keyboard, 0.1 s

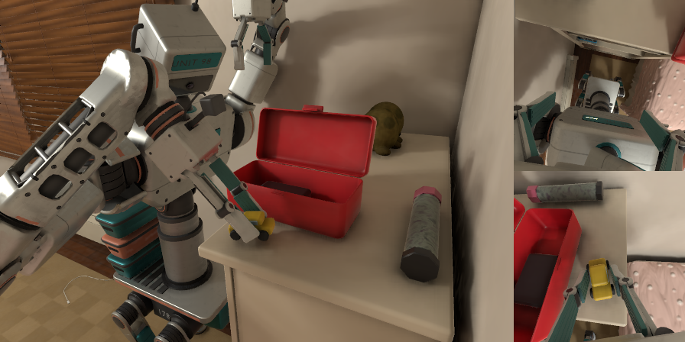R -22 253 418, 60 79 -15, -24 0 -97, 41. L -8 63 888, 0 100 0, -49 0 -87, 144. Camera 635, -2 38 92, 100 5 0

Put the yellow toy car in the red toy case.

R> d3 r7 x10
